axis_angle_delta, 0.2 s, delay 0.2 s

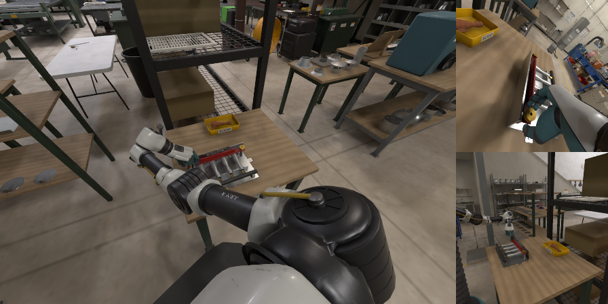R 541 -250 72, -3 -4 -100, -55 -83 5, 36, tips 13 22 124, 24 73 125, 6 73 125, -10 41 61, -21 40 55. Base. Head -42 47. Camera 52 -56 682, 50 -46 -73, -67 -74 0

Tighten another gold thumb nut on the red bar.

position: 0.1 0.1 1.0; rotation: -0.05 -0.01 1.00 8.5; gripper: 3.4; thumb: 0.2 0.1 0.0; index: 0.0 -0.1 0.0; middle: 0.0 -0.1 0.0; ring: 0.0 -0.1 0.5; little: 0.1 -0.2 0.3
base: 0.0 0.0 0.0
